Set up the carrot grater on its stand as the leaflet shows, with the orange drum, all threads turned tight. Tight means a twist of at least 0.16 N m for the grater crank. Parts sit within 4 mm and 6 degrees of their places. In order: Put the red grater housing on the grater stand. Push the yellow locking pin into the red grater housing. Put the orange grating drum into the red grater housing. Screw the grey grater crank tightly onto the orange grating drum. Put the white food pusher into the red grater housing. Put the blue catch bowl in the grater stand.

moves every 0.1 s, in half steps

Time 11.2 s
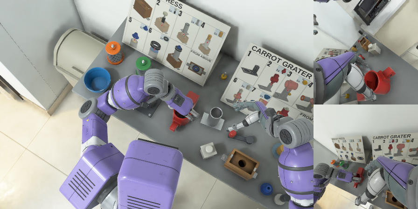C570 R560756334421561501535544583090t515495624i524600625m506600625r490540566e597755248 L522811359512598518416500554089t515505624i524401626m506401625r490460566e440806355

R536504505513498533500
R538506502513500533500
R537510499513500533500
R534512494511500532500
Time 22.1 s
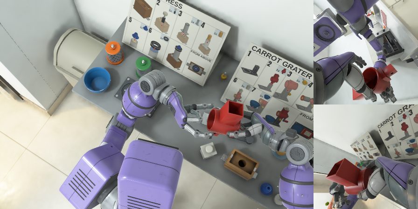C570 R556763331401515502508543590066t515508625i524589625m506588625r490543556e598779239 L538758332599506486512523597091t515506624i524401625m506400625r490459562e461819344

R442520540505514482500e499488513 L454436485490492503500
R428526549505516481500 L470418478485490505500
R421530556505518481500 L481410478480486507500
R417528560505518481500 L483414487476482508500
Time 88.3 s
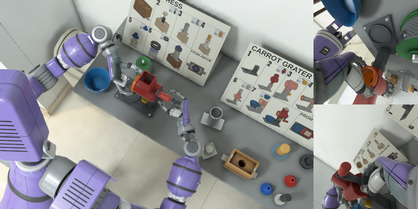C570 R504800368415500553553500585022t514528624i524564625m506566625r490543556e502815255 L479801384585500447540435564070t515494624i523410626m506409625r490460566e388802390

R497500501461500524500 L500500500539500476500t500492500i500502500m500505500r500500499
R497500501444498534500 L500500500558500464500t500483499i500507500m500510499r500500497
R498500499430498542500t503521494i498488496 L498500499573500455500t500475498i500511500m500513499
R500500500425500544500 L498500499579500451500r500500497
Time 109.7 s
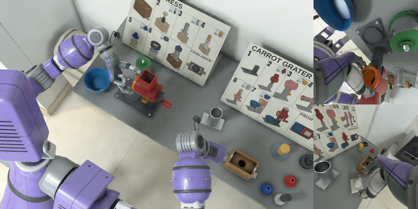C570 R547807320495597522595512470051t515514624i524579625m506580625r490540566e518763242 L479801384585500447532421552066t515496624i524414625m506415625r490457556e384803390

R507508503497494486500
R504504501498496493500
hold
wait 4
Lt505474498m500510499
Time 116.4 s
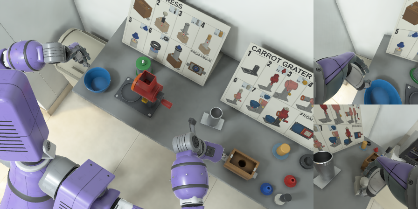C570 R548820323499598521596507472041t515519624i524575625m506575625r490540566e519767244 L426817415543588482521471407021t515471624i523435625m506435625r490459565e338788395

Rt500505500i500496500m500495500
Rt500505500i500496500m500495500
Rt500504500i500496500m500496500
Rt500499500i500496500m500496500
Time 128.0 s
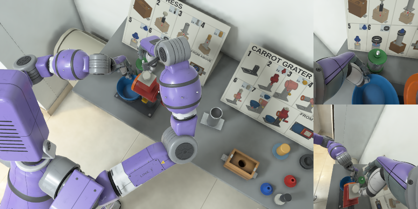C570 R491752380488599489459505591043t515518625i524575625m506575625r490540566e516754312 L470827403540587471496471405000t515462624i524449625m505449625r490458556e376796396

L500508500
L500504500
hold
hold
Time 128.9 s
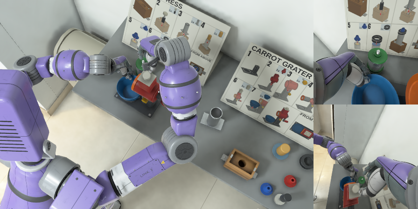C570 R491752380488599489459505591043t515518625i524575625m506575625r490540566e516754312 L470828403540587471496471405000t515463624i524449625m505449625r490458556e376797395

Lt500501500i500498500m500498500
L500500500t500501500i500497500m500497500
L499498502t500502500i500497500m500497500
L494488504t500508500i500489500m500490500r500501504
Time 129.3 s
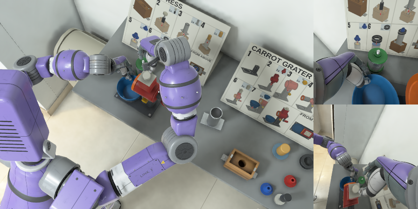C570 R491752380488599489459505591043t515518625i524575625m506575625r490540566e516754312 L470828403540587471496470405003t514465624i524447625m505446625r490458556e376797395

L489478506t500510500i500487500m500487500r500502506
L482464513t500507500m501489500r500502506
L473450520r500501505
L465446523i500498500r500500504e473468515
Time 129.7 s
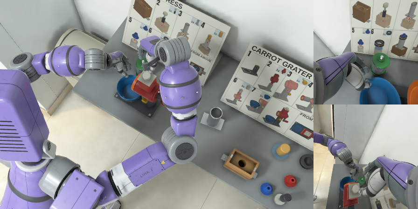C570 R491752380488599489459505591043t515518625i524575625m506575625r490540566e516754312 L467820406540587471496471404025t514474624i524434625m506433625r490460563e373793397

L464454523
L469464518
L481480512
L491490507
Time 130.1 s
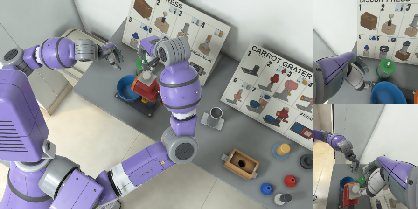C570 R491752380488599489459505591043t515518625i524575625m506575625r490540566e516754312 L460812410540587471496471405026t515474624i524433625m506433625r490460566e368789399

L497498501
hold
hold
hold
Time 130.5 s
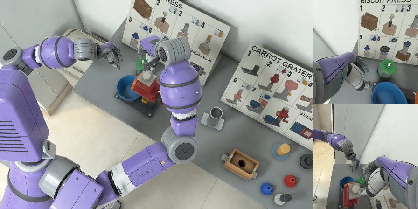C570 R491752380488599489459505591043t515518625i524575625m506575625r490540566e516754312 L460812410540587471496471405026t515474624i524433625m506433625r490460566e368789399

hold
hold
hold
hold
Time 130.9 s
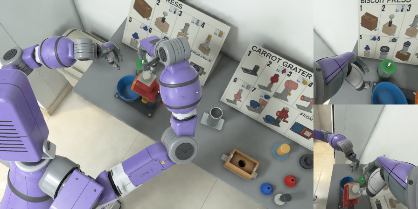C570 R491752380488599489459505591043t515518625i524575625m506575625r490540566e516754312 L460812410540587471496471405026t515474624i524433625m506433625r490460566e368789399

done
